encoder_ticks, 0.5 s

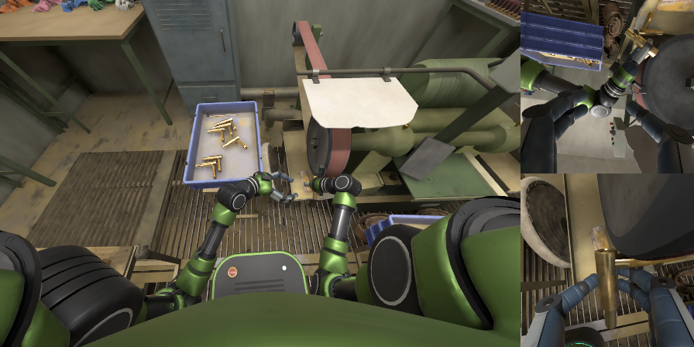R joints 22 -9 117 41 -91 69, 491 -303 525, 49 -14 -86, -12 -99 9, 19, tips 0 -18 144, 12 18 147, -12 18 146. L joints -31 -10 126 26 -47 -126, 393 -144 695, -5 -94 -35, 100 -4 -4, 51, tips 0 35 145, 12 -34 147, -12 -34 147. Torso joints 292. Base. Head -4 58. Camera 101 -6 1284, 53 -4 -85, -7 -100 0
2303,1945,3375,2518,1017,2831,19,0,-18,144,12,18,147,-12,18,146,1694,1932,3486,2346,1515,612,51,0,35,145,12,-34,147,-12,-34,147,292,0,0,2048,2002,2708

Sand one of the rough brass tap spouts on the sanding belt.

2300,1946,3374,2515,1019,2828,4,0,10,129,12,-9,133,-12,-7,135,1694,1931,3486,2346,1515,612,52,0,35,145,12,-34,147,-12,-34,147,293,0,0,2048,2001,2708
